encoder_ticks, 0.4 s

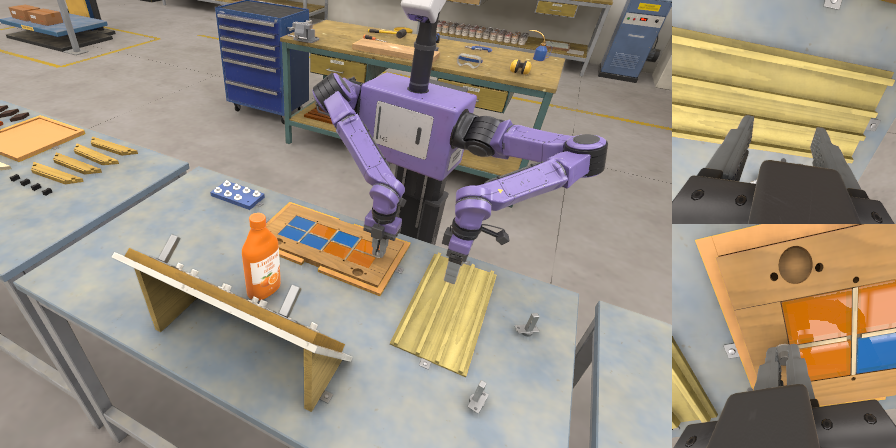R joints 117 -16 51 77 -29 -67 82, 435 126 47, 0 0 -100, 14 -99 0, 11. L joints 140 72 35 116 -52 -94 -18, 440 351 108, 0 0 -100, -99 -14 0, 67. Torso joints 800. Base. Camera 1292 537 865, -66 -44 -61, -58 82 4
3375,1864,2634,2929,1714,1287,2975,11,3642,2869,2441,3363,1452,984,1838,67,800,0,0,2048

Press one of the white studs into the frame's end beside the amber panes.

3341,1859,2627,2919,1682,1300,2981,0,3641,2868,2441,3362,1451,985,1837,67,801,0,0,2048
